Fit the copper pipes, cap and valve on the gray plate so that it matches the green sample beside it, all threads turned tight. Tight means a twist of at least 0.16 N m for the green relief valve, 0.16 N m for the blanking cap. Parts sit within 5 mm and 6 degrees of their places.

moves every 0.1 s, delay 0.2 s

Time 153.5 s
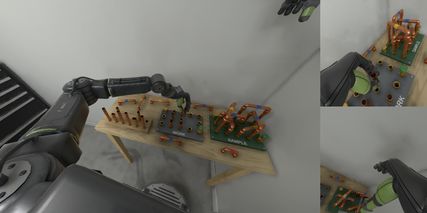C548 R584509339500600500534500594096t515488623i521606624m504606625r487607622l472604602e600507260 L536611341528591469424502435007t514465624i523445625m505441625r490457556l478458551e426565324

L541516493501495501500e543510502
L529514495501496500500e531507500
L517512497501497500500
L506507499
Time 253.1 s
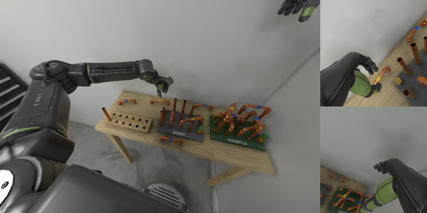C548 R584509339500600500534500594096t515488623i521606624m504606625r487607622l472604602e600506260 L500604368501600502451502413030t515476625i524430626m507431625r490460566l479461560e414549320

L452515514500485500500e479505486
L451517514500485501500
L451517513500485501500
L452517513500485500500
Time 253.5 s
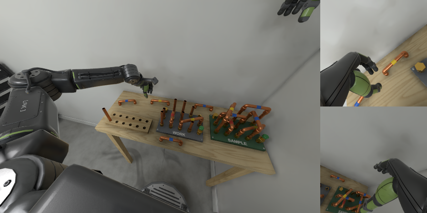C548 R584509339500600500534499594096t515488623i521606624m504606625r487607622l472604602e601507260 L478611375501600501472501404030t515476625i524430626m507431625r490460566l479461560e403552314

L453519513500486500500
L454520513500486500500
L458520512500487500500e494504494
L463519511500488500500e497503497
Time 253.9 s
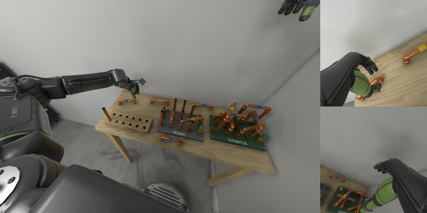C548 R584509339500600500534500594096t515488623i521606624m504606625r487607622l472604602e600506260 L454620382500600500497500400030t515476625i524430626m507431625r490460566l479461560e395556307

L473516508500491500500
L484514503500495501500
L494506501
L499501499
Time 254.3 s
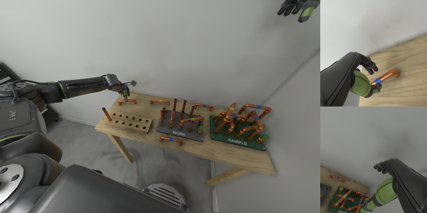C548 R584509339500600500534500594096t515488623i521606624m504606625r487607622l472604602e601506260 L439629386501600500512500401030t515476625i524430626m507431625r490460566l479461560e394558305

L501498499500500500500
hold
hold
hold
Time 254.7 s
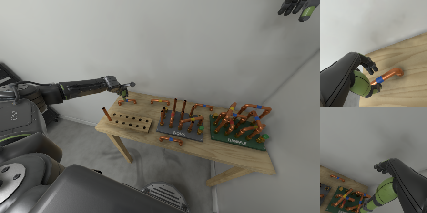C548 R584509339500600500534500594096t515488623i521606624m504606625r487607622l472604602e601507260 L438630387500600499513499401030t515476625i524430626m507431625r490460566l479461560e394558306

hold
L502498498
L503498498
hold
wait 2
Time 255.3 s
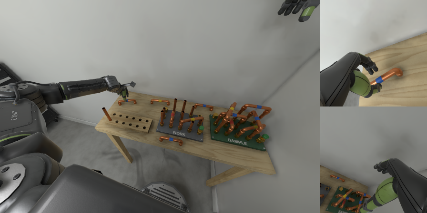C548 R584509339500600500534500594096t515488623i521606624m504606625r487607622l472604602e601507260 L439630386500600500513500401030t515476625i524430626m507431625r490460566l479461560e394558306

L500505498t500494500i500506500m500505500
L500511497500499500500
L500512497t500494500i500506500m500505500
L500508499t500495500i500506500m500505500
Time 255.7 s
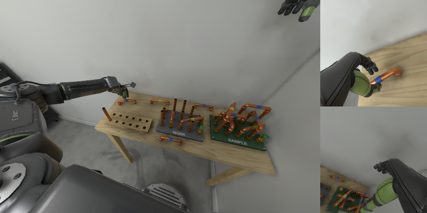C548 R584509339500600500534500594096t515488623i521606624m504606625r487607622l472604602e601507260 L439632386500600499513499401024t515473625i524434626m507433625r490460566l479461560e394558306

L500503499t500495500i500506500m500505500
Lt500500499i499507499m500505500
Lt500498499i499503499m500501500
Lt501490497i499504498m499502498r500499499l500500499
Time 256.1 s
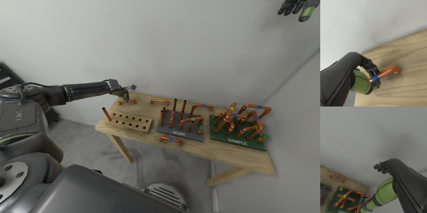C548 R584509339500600500534500594096t515488623i521606624m504606625r487607622l472604602e601507260 L439635386500600499514499401014t515468625i524440626m507439625r490460566l479461560e395560306

Lt502482495i499505498m499504498r500500497l500500497
Lt502480494i499508497m499507497l501500497
Lt502482494i498509497r500500497
Lr500500497l501499497
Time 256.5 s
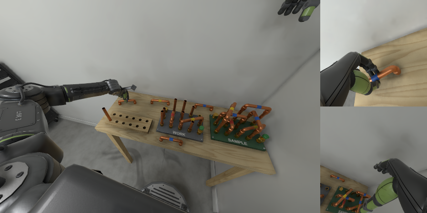C548 R584509339500600500534500594096t515488623i521606624m504606625r487607622l472604602e601507260 L438635386500600499514499401012t515467624i524440626m506439625r490460564l479461558e395560306

L501498499r500500497
Lr500500497l500500498
Lr500500497l500500498
hold
